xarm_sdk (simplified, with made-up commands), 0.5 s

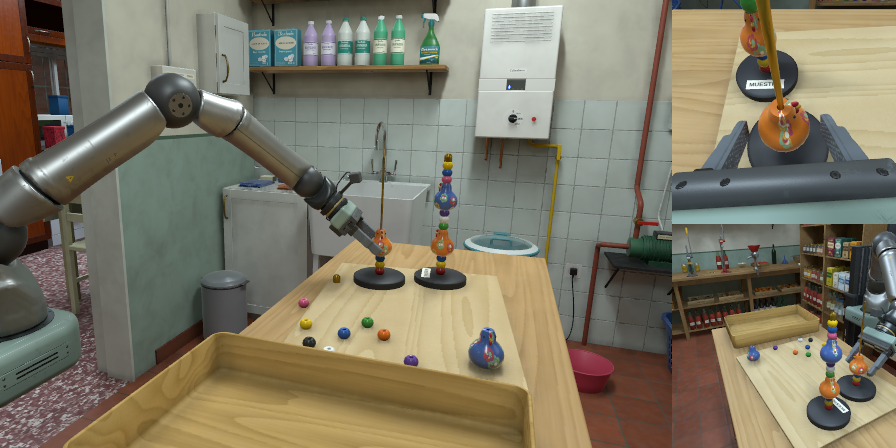R 573 -534 103, 13 -75 -64, -98 -17 0, 78. Camera -515 -803 406, 92 32 -22, 33 -94 2
arm.set_servo_cartesian([573.3, -534.4, 102.7, 179.9, -49.9, -79.9])
arm.set_gripper_position(604)

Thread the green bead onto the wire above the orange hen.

arm.set_servo_cartesian([498.2, -483.8, 103.9, 180.0, -50.1, -87.6])
arm.set_gripper_position(505)
